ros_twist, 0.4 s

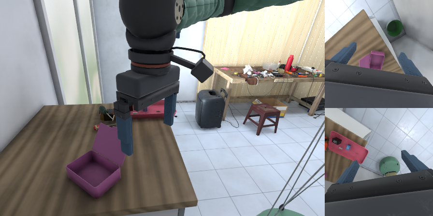R 903 71 335, 0 0 -100, 0 -100 0, 110. L 533 698 234, 0 0 -100, 2 100 0, 110. Camera 350 925 434, 51 -73 -45, -81 -59 4

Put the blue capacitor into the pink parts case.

right_twist: {linear: {x: 0.001, y: -0.001, z: 0.000}, angular: {x: 0.00, y: 0.00, z: 0.00}}
right_gripper: {position: 0.110}
left_twist: {linear: {x: 0.149, y: -0.166, z: -0.044}, angular: {x: 0.01, y: -0.01, z: -0.31}}
left_gripper: {position: 0.092}
